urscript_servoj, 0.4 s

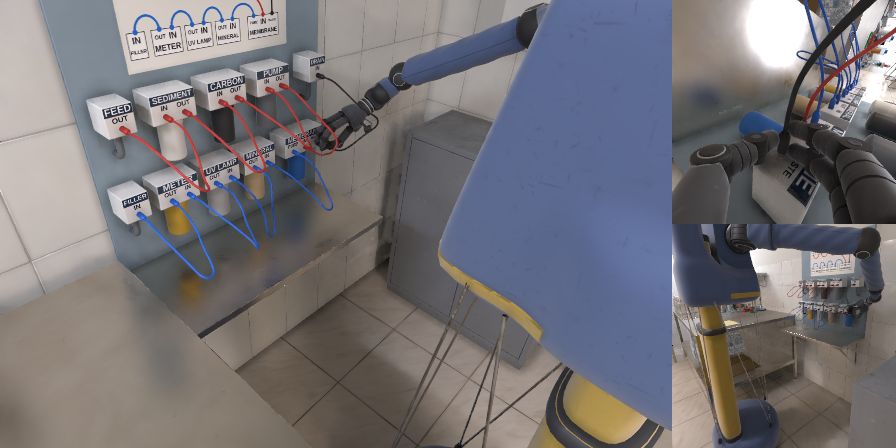R joints 77 50 -107 74 -18 40 40, 918 -285 985, 21 81 -55, -12 58 81, 9, tips 0 -17 176, 15 14 178, -15 15 178. Torso joints 896. Base. Camera -124 678 1644, 58 -58 -57, -69 -73 4
servoj([1.3499, 0.8797, -1.8740, 1.2903, -0.3143, 0.6939, 0.7021])
rq_move(240)
set_thumb([0.000, -0.017, 0.176])
set_index([0.015, 0.014, 0.178])
set_middle([-0.015, 0.015, 0.178])
set_torso([0.896])
set_base([0.000, 0.000, 0.0000])

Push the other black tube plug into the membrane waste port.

servoj([1.3506, 0.8790, -1.8740, 1.2910, -0.3144, 0.6925, 0.7023])
rq_move(214)
set_thumb([0.000, -0.025, 0.177])
set_index([0.015, 0.024, 0.178])
set_middle([-0.015, 0.023, 0.178])
